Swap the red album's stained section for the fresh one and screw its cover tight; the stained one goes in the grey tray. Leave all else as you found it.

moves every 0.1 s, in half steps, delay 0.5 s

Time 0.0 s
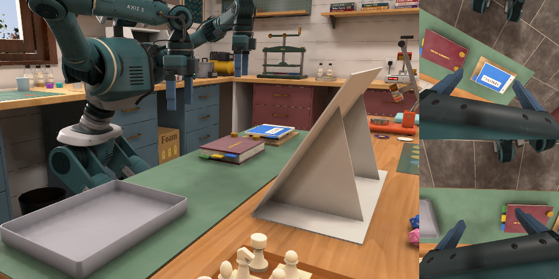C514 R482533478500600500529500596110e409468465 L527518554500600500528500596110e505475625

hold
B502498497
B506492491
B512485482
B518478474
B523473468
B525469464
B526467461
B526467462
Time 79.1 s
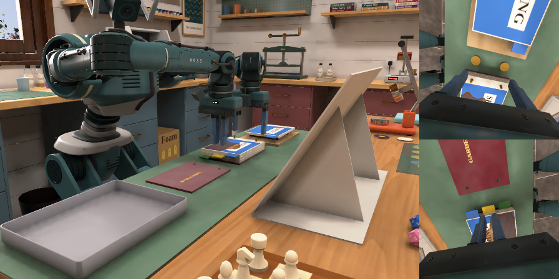C514 R508562483500600500415500552014e449502435 L532562524500600500586500449090e538514599

R507500512 L495500490
R506498513 L493498488
R506496513504500498500 L493494488
R506488513 L493488488
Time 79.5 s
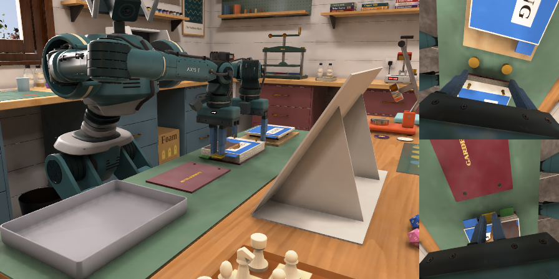C514 R507566482500600500415500552014e449504434 L531566524500600500585500448090e537516599

R506478513 L493478488
R506460513e499478502 L490462489
R506446513e500468504 L491446487
R506442513 L490442489
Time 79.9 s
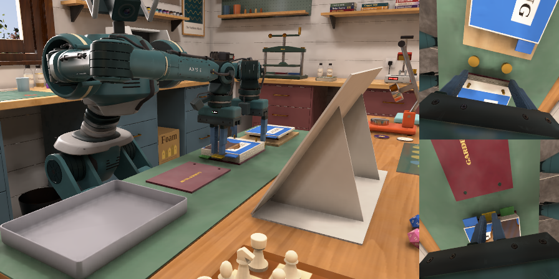C514 R507566482499600498415500553014e451503435 L531566523501600502585500448090e538515597

R506448513 L493448488
R506468513 L493468488
R506486513
hold
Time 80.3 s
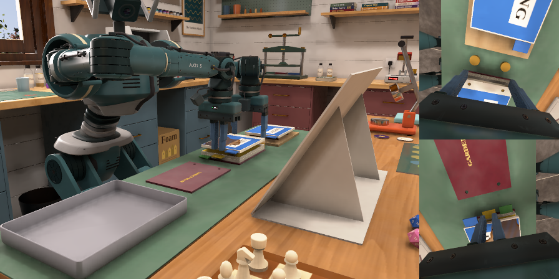C514 R507562482499600498415500553014e450501435 L531562523501600502585500448090e538514597

hold
hold
B500498500
B500494500
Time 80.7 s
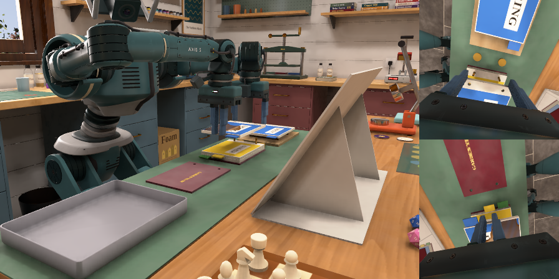C514 R507552482499600498415500553014e450496436 L531552523501600502585500448090e538509596

L491496487 B500489500
B501484500
B501480500
B501476500
B501473500
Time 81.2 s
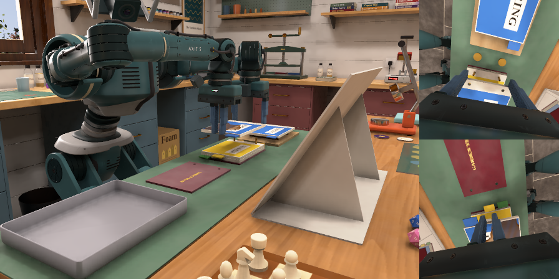C514 R507552482498600498415500553014e450496436 L531552523501600502585500448090e538509596

B501470500
B501467499
B502465499
B502464500
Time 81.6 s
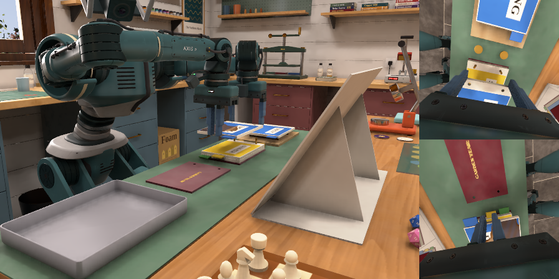C514 R504552476498600498415500553014e447496430 L528552517501600502585500448090e535509590

B502464500
B501464500
B501464500
B502464500
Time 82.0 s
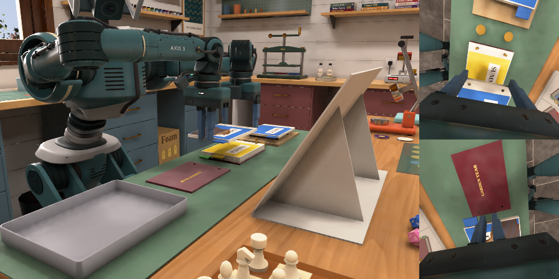C514 R498552465498600498415500553014e440496418 L522552506501600502585500448090e528509579

B502466499
B501469499
B501472500
B501474500
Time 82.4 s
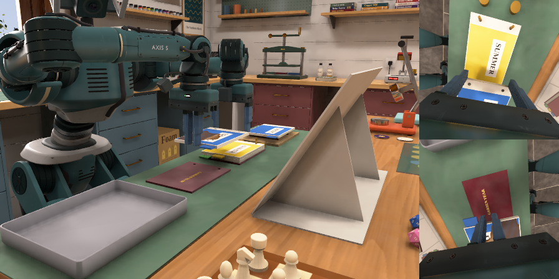C514 R489552449498600498415500553014e431496401 L513552490501600502585500448090e519509561

B501477500
B501482500
B501486500
B501490500
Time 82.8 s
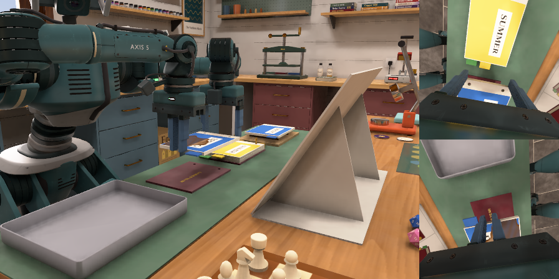C514 R483552437498600498415500553014e425496391 L507552478501600503585500448090e514509551

hold
hold
hold
hold
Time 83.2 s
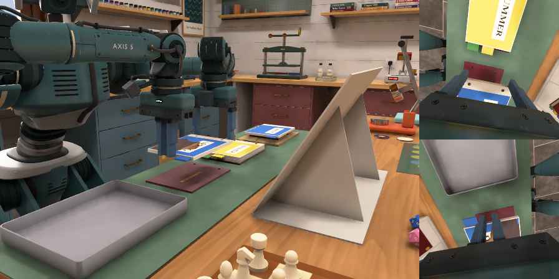C514 R478552428499600498415500553014e420496382 L502552469501600503585500448090e509509542

hold
hold
R496498495 L481498471
R483500475 L469500452
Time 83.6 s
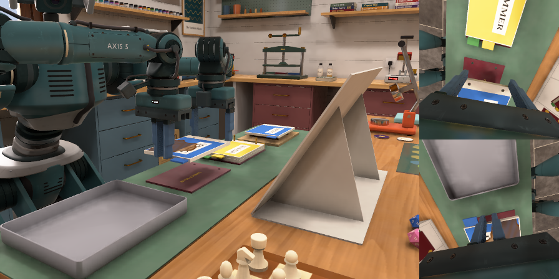C514 R477552426498600498415500553014e419496380 L501552467501600502585500448090e508509540

R470502455 L456502431
R461502442 L447504416
R455504433 L441504407
R454504430e419504463 L440504405
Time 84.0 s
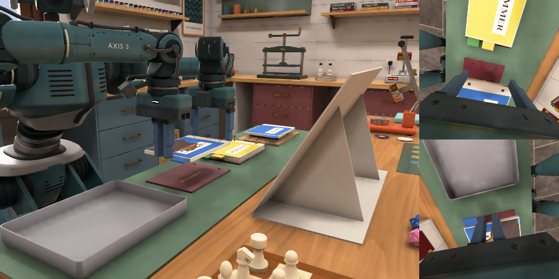C514 R477552426498600498415500553014e419496380 L501552467501600502585500448090e508509539

R454504428 L440504405
R455502429 L440504405e469494411
R453504429 L438504403
R454504430 L438504403
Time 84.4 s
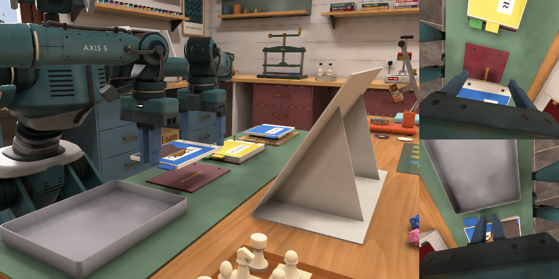C514 R470553414499600498415500553014e409498372 L494553455501600503585500448090e507510527

R456504431 L441504407
R459504438 L445502412
R465504447 L450502423
R474502459 L457500434
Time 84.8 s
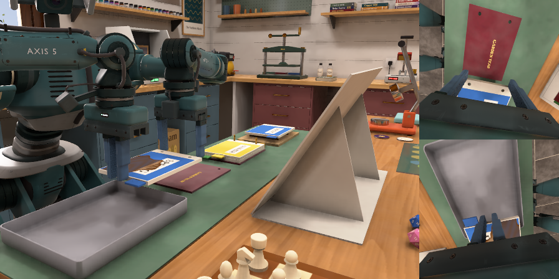C514 R457554393499600499415500553014e387500364 L482554435501600503585501448090e500509503

R483500475 L466500450
R490500486 L474498462
R498500499 L481498474
hold
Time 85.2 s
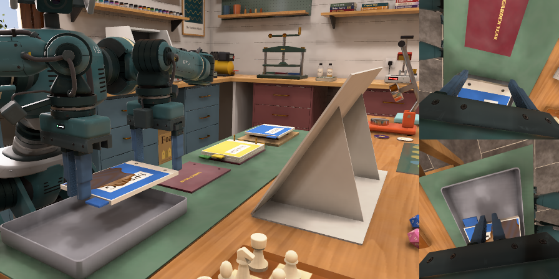C514 R448555378499600499416500554014e375502362 L472556420501600503585501447090e491509490

R506498513
hold
hold
hold
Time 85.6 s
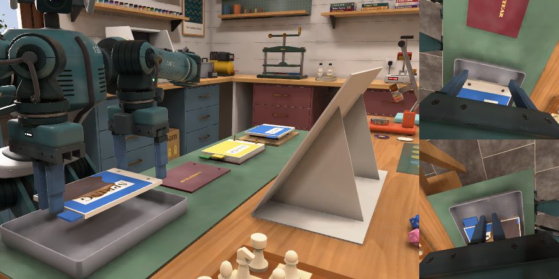C514 R442556369499600499416500554014e368504362 L466556410501600503585501447090e483509481

hold
R510512511 L491510487493498503500
R511526509504496498500 L493526486
R512538510e507504500 L494538487494496501500e499514502
R511542512505496496500 L493540486
R509538513 L491536487
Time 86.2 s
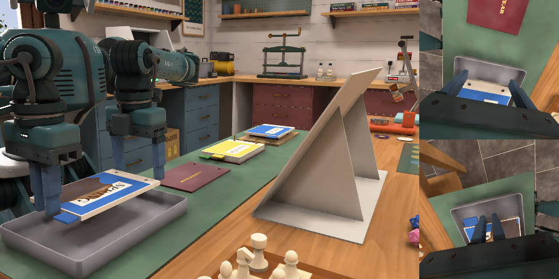C514 R442556368499600498416500554014e367504362 L466556410501600503585501447090e483509481

R506534513 L491532487
R507524514 L490524489
R506516513 L492514490
R504506509 L494504494
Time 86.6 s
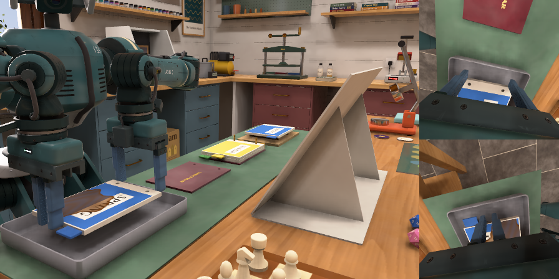C514 R442563368499600498415500553014e368505362 L466563409501600502586500448090e483511481

R501500503 L498500499
R499498502 L500498500
R498496499 L502496501
R498486499 L502486501
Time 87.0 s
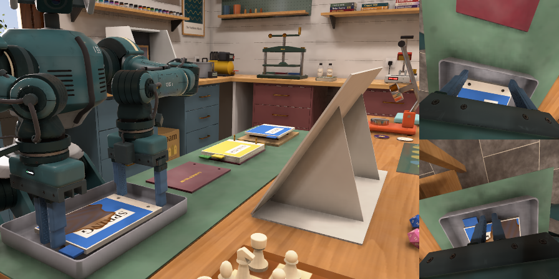C514 R443569367499600498415500552014e368507362 L466570409501600502586500448090e483515481

R500468500 L500470500
R500446500 L499446502
R500430500 L499430502
R500432500 L500430500
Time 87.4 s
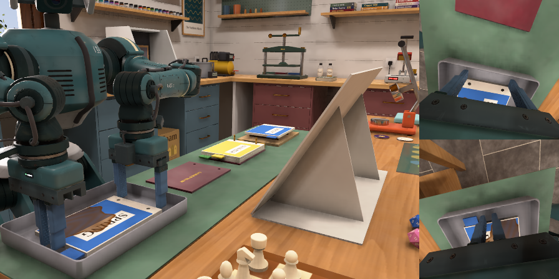C514 R442570368500600500414500552014e368507362 L466570409501600500586500449090e484516482

R500444500 L500444500e496464495
R501468498 L500468500
hold
hold
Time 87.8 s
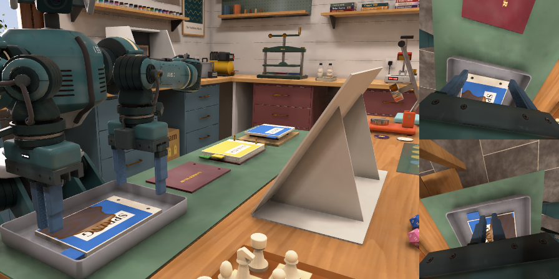C514 R442561367501600500414500552014e367506362 L466561409500600500586500449090e485513483

hold
L500500500
B500502500
B500506500
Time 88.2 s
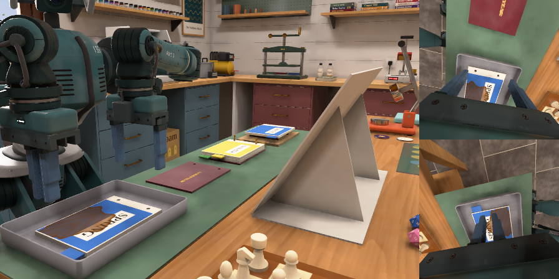C514 R442551367501600500414500552014e367503362 L466551410500600500586500449090e484506482

B500510500
B500514500
B500517500
B500521501
B500524501
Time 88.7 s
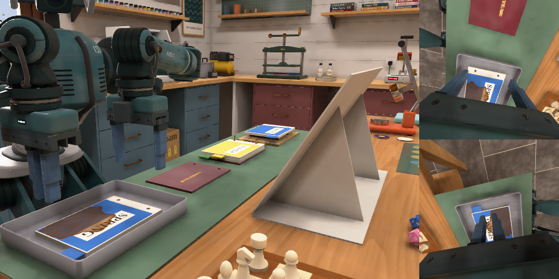C514 R443551368501600500414500552014e368503363 L467551410500600500586500449090e484506482

B500527500
B501530500
B501532501
B500534501
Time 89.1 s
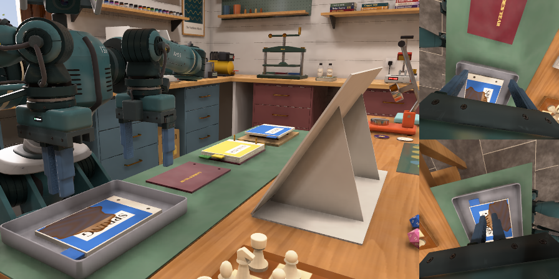C514 R446551373501600500414500552014e370503368 L470551416500600500586500449090e487506487

B500535500
B500537500
B500537501
B500538501
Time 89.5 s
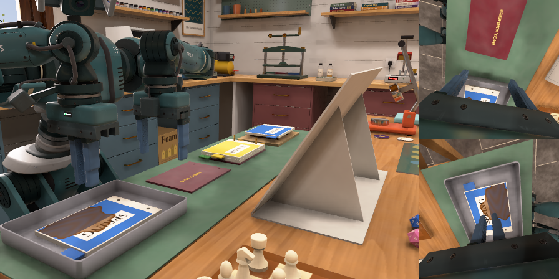C514 R453551384501600500414500552014e377503378 L477551426500600500586500449090e493506498

B501538501
B501537500
B500535500
B500534501
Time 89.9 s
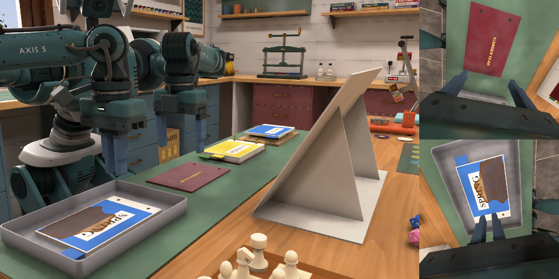C514 R461551398500600500414500551014e385503391 L485551440500600500586500449090e501506511

B500533501
B500531501
B500528500
B500525500
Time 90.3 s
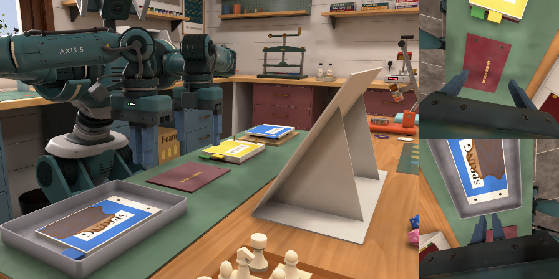C514 R470551412500600500414500551014e394503405 L494551455500600500586500449090e510506526

R500500500 B500522500
B501518501
B501515500
B500511500
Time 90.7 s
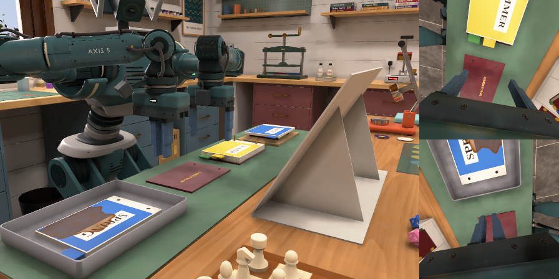C514 R477551425500600500414500551014e402503418 L501551467500600500586500450090e517506539

B500507500
hold
hold
hold
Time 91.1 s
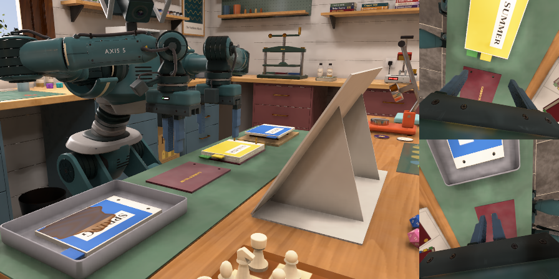C514 R483551433500600500414500551014e408503428 L506551475500600500586500450090e523506548

hold
hold
R511502519 L510502518
R523502541 L521502540
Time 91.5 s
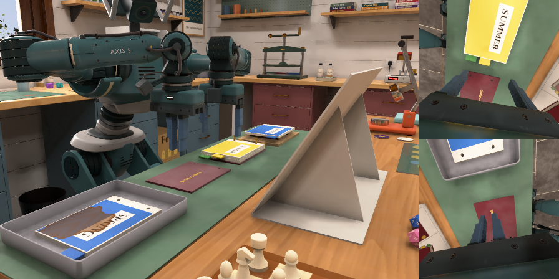C514 R484551435500600500414500551014e409503429 L507551477500600500586500450090e524506550

R538502566 L538502563
R546502583 L547504578
R553504594 L551504590
R555504598e582486513 L552504596e551506593
R555506598e585482520 L553504594e548502596
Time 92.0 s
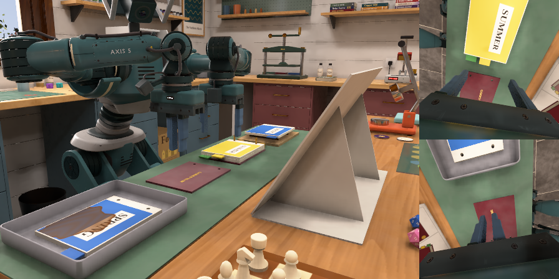C514 R484551436501600500414500551014e410503429 L508551478501600500586500450090e526506551

R554504597e586488525 L555504595502502501500
R554504597 L554506597
R555504598 L554504597
R556504597 L555504595
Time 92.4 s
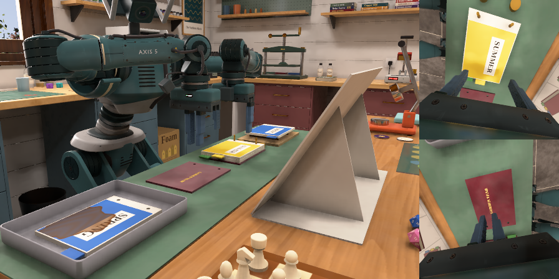C514 R494552453500600500414500551014e423502430 L518552495501600499586499450090e538509567

R556504597 L555504595
R555504598e582496561 L553504594
R555506598e582492572 L553504594
R555504598500502500500 L555504595
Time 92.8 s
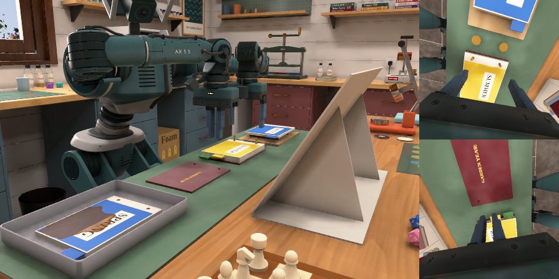C514 R506553475500600500414500551014e443499435 L530553516500600499586499449090e546510589

R555504598 L555504595e479498591
R555504598 L553504594e474496588
R556504597 L553506594e470494583
R554506593 L551506590502500501500
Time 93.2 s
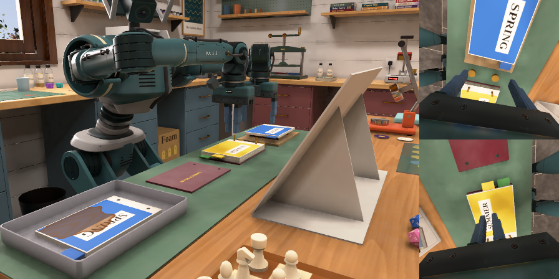C514 R519554497500600500414500551014e462499448 L542554537500600499586499449090e548511612

R550504588 L548502584
R543502573 L541502572
R536502559 L533502560
R528502545 L524502544500502500500
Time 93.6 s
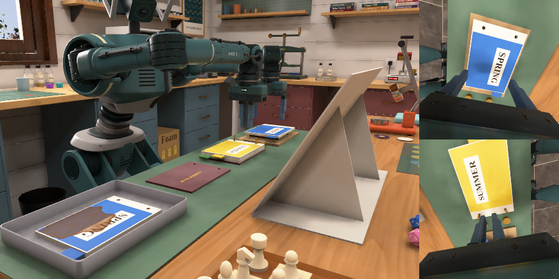C514 R531555519500600500415500552014e478498466 L554555558500600499586499449090e543511632

R520502532 L518502531
R511502517 L511502517
L502500504
hold
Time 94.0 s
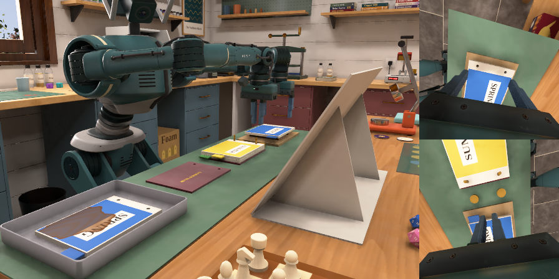C514 R542556538500600500415500552014e487501487 L564556576500600500586500449090e536511646

hold
hold
hold
hold
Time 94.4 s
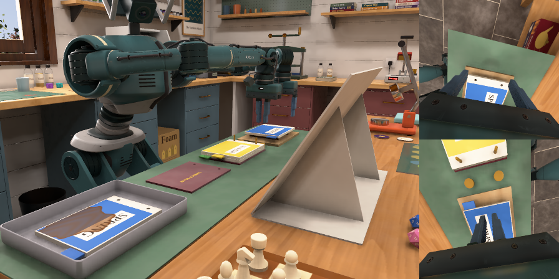C514 R547556546500600500414500552014e489502497 L569556584500600499585500448090e534511650

hold
hold
L501500498
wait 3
R494512487e500500486 L500514493
R489524473e494502465 L500528488
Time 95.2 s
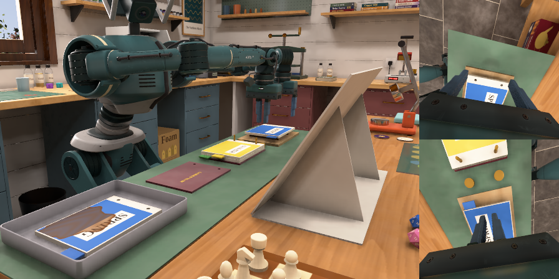C514 R547556545500600500414500552014e489502497 L568556584500600500585500448090e534511650

R487532468 L502536487
R487536472 L501538491
R492534483499502502500 L502532494
R497526493 L499522497
R501514503 L498512496
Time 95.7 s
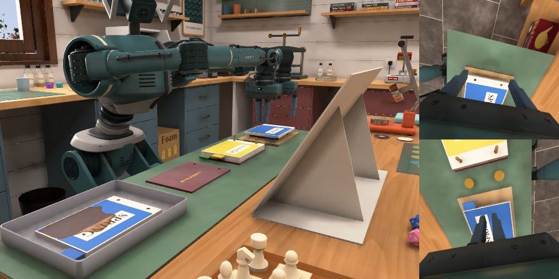C514 R546557544500600500414500552014e489502495 L569557583500600500585500448090e534511649

R505504508 L495504492
R506500509 L495500490
R507500512 L493498488500500500500
R507498512 L492498487
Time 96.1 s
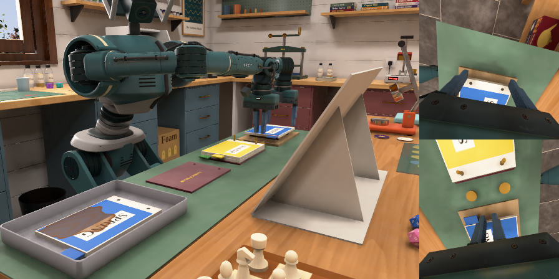C514 R544565539500600500415500553014e488506489 L569565580500600500585500448090e535514648

R506494513504500498500 L492496487
R506488513 L492488487
R505480515 L492482487
R505476515 L492478487
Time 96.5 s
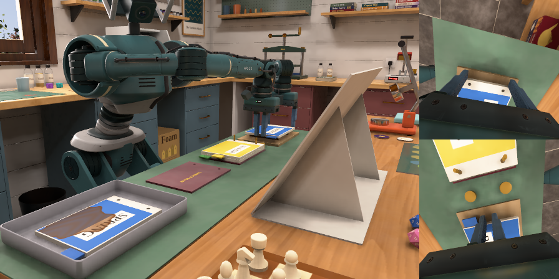C514 R544566539499600499415500553014e489506490 L568566580500600500586500448090e535514647

R506476513 L492478487
R506480513 L492480487
R504484512 L493484486
R504488512 L493490486
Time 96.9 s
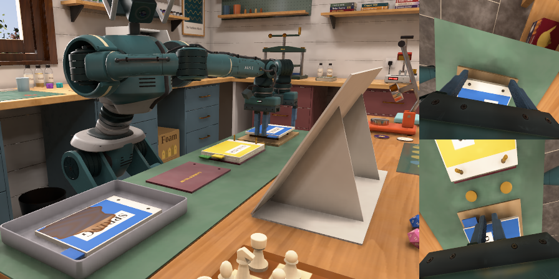C514 R545565539498600498415500553014e489506491 L568565580501600502586500449090e535514647

hold
R505496515
hold
R502496511 L490496486
